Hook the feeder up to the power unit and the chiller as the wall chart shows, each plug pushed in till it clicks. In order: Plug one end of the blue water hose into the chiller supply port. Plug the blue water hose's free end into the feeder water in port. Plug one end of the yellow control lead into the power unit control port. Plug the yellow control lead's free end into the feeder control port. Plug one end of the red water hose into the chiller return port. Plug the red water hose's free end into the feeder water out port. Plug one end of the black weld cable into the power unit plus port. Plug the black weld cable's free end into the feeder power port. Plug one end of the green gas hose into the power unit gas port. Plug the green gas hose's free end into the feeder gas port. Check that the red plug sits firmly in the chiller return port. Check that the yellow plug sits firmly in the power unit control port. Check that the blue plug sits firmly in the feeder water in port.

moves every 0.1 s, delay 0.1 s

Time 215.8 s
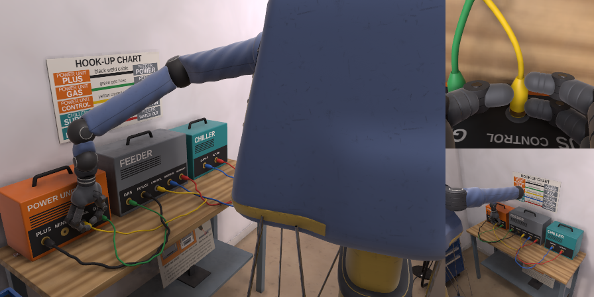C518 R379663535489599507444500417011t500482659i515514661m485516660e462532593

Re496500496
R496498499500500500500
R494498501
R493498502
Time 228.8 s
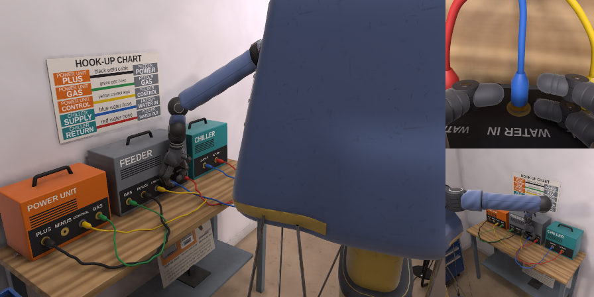C518 R446661626489599508440500420032t500472658i515527660m485527660e546518638

R529471494512501507500
R534473496514501509500e548493502
R539477499513501508500e550492501
R543479502509500504500e552496498
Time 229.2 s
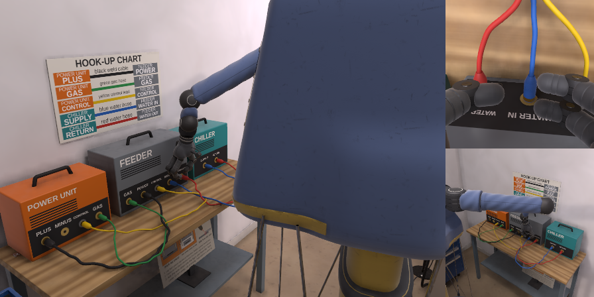C518 R456650625480595523439506421032t500472658i515527660m485527660e563514640

R547482505506500501500e553497495
R549485508504501498500
R549487508503501497500
R550488508502501496500
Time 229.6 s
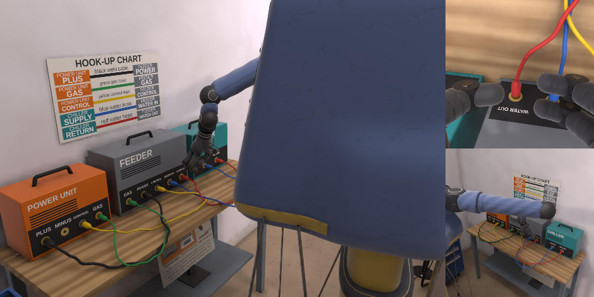C518 R475642627477592532439512422032t500472658i515527660m485527660e584512638

R550488509501501496500
R549488509501501495500
R546489508502501496500
R540490506503501497500
